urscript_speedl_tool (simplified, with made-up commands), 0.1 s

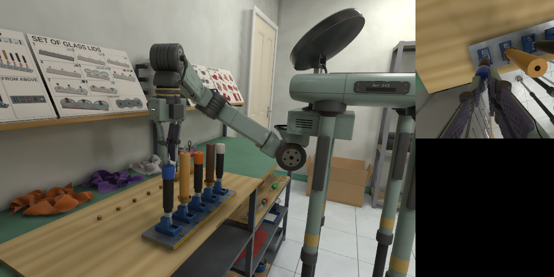R -101 174 647, 0 100 0, 71 0 70, 10. Base. Camera 427, 1 19 98, 100 -3 0

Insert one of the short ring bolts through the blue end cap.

speedl(in_tool([0.000, 0.000, 0.000, 0.01, 0.01, 1.62]), a=5)
rq_move(236)
set_base([0.000, 0.000, 0.00])
